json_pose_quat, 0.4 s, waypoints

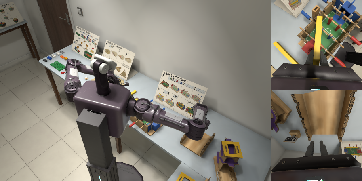R 381 -603 152, 27 -33 -90, 40 89 -21, 20. L 486 56 141, 8 -41 -91, -98 -19 0, 20. Base. Camera -709 -481 1446, 69 26 -68, 33 -94 -2
{"right": {"position": [0.381, -0.603, 0.152], "rotation": [0.168, 0.186, 0.958, -0.140], "gripper": 0.020}, "left": {"position": [0.486, 0.056, 0.141], "rotation": [0.137, 0.753, -0.622, 0.167], "gripper": 0.020}, "base": [0.000, 0.000, 0.000]}

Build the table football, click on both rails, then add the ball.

{"left": {"position": [0.404, -0.025, 0.143], "rotation": [0.172, 0.602, -0.768, 0.132], "gripper": 0.000}}
